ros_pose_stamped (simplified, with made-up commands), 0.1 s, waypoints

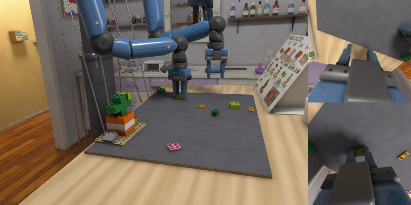R 301 78 29, 0 0 -100, 99 -13 0, 30. L 412 215 102, 0 0 -100, -88 -48 0, 49. Base. Camera 815 -835 321, -56 77 -29, 82 57 -5
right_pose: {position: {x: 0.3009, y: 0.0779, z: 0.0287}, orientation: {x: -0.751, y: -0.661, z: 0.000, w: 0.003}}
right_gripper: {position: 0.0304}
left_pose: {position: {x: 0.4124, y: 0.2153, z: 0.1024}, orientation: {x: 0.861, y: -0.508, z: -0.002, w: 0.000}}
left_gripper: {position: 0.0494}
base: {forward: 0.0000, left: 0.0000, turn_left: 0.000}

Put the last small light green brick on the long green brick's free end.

right_pose: {position: {x: 0.3047, y: 0.0256, z: 0.0624}, orientation: {x: -0.751, y: -0.660, z: 0.000, w: 0.001}}
right_gripper: {position: 0.0000}
left_pose: {position: {x: 0.4501, y: 0.1752, z: 0.0896}, orientation: {x: 0.860, y: -0.510, z: -0.001, w: 0.001}}
base: {forward: 0.0004, left: -0.0004, turn_left: -0.001}
